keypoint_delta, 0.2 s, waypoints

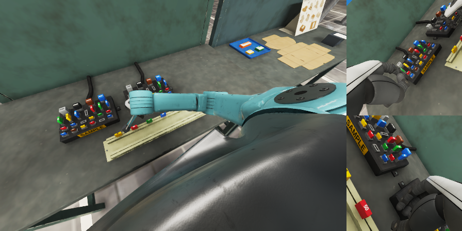R -160 458 301, 8 99 12, -69 -3 72, 19, tips 15 30 124, 24 63 125, 6 64 125. L -428 290 -7, 0 100 0, 21 0 -98, 0, tips 33 -78 95, 29 -110 121, 6 -40 64. Base. Camera 527, 0 84 54, 100 0 0

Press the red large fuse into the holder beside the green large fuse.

R486504475501500498515500498t499500500i500500500m500500500 L500500500t500500500i500501500m500500500
